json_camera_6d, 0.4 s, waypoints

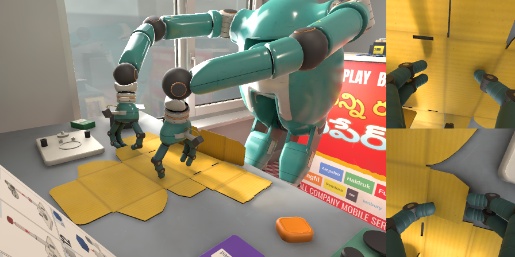R -208 66 827, 0 100 7, -82 -4 56, 41, tips 0 -29 129, 12 29 130, -12 28 131. L -50 101 700, -7 85 52, -70 32 -64, 70, tips 0 44 144, 12 -43 145, -12 -43 145. Base. Camera 344, 0 -95 -32
{"right": {"position": [-0.208, 0.066, 0.827], "rotation": [-0.566, 0.060, -0.822, -0.825, -0.039, 0.564], "gripper": 0.041, "thumb": [0.000, -0.029, 0.129], "index": [0.012, 0.029, 0.130], "middle": [-0.012, 0.028, 0.131]}, "left": {"position": [-0.050, 0.101, 0.700], "rotation": [0.709, 0.408, -0.575, -0.701, 0.324, -0.635], "gripper": 0.070, "thumb": [0.000, 0.044, 0.144], "index": [0.012, -0.043, 0.145], "middle": [-0.012, -0.043, 0.145]}, "base": [0.000, 0.000, 0.000]}

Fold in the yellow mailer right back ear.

{"right": {"position": [-0.202, 0.066, 0.822], "rotation": [-0.560, -0.054, -0.826, -0.826, -0.030, 0.562], "gripper": 0.026, "thumb": [0.000, -0.030, 0.129], "index": [0.012, 0.019, 0.127], "middle": [-0.012, 0.029, 0.130]}, "left": {"position": [-0.049, 0.105, 0.704], "rotation": [0.707, 0.410, -0.576, -0.704, 0.339, -0.624], "gripper": 0.073, "thumb": [0.000, 0.047, 0.145], "index": [0.012, -0.043, 0.145], "middle": [-0.012, -0.043, 0.145]}, "base": [0.000, 0.000, 0.000]}
